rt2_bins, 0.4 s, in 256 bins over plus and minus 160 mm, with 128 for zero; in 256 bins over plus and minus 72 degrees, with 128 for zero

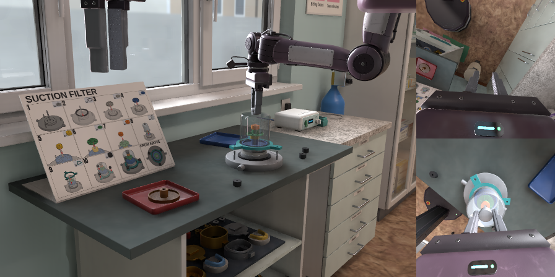R 443 -378 186, 0 0 -100, 52 -85 0, 31. L 401 496 397, 0 0 -100, 0 100 0, 30. Base. Camera 92 948 438, 35 -90 -25, -93 -37 1

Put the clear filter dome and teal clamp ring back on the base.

0 128 128 122 128 128 128 211 128 128 128 128 128 128 185 128 128 128
